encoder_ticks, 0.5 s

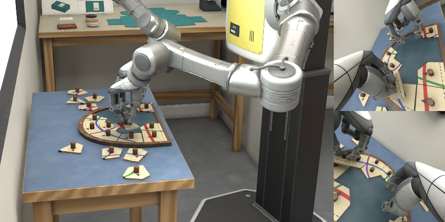R joints 94 29 -90 105 -123 87 -64, 545 20 69, 0 1 -100, 96 -27 0, 30, tips 15 28 134, 25 74 135, 7 74 136, -11 43 71. L joints 50 55 -48 113 78 -62 -8, 619 157 69, 2 1 -100, -37 93 0, 6, tips 17 -39 134, 26 -63 135, 7 -61 135, -11 -45 64. Torso joints 661. Base. Camera 1172 1552 679, -41 -84 -36, -90 44 1
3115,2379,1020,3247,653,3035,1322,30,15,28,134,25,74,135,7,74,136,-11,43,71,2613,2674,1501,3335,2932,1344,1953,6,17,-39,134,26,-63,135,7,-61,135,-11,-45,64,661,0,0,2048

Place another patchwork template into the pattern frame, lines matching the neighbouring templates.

3077,2683,963,3366,586,2715,968,30,15,28,134,25,74,135,7,75,135,-11,43,70,2617,2627,1457,3457,2972,1309,1874,0,17,-45,132,25,-61,134,7,-57,134,-11,-45,64,662,0,0,2048
